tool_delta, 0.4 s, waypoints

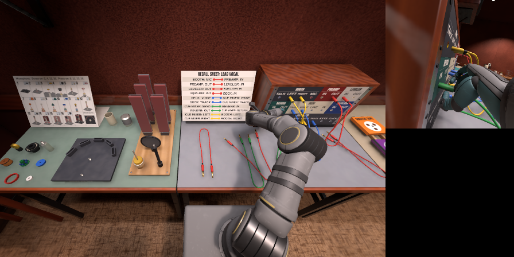R 450 574 616, 42 69 60, 89 -45 -10, 14, tips 14 21 90, 14 58 91, 5 36 62. Base. Head 0 49. Camera 709, 0 75 66, 100 0 0

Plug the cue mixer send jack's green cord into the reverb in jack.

R493503462500500500501t500500500i500501500m500501502 B500500500
